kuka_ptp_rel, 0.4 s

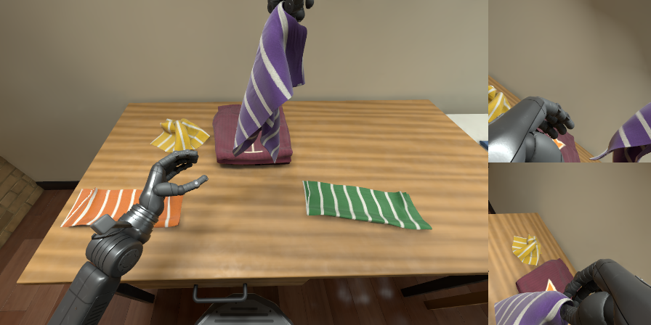R joints 143 31 -98 90 113 -76 34, 460 -60 1294, 0 0 -100, 88 48 0, 0, tips 17 43 124, 21 59 124, 4 53 126, -12 51 122, -28 53 109. L joints -13 26 -9 138 25 -16 78, 410 110 1017, 44 -90 -2, -87 -43 -23, 50, tips 15 -14 125, 21 -79 125, 4 -79 125, -12 -79 122, -28 -82 109. Torso joints 285. Base. Head 0 46. Camera 120 0 1374, 65 0 -76, 0 -100 0

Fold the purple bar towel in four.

R: PTP_REL {A1 0.51, A2 -1.08, A3 0.96, A4 -3.02, A5 0.83, A6 -1.92, A7 -1.40}
L: PTP_REL {A1 7.30, A2 -0.47, A3 -7.54, A4 -8.16, A5 -1.28, A6 12.77, A7 -4.00}
L: GRIP(50.0)
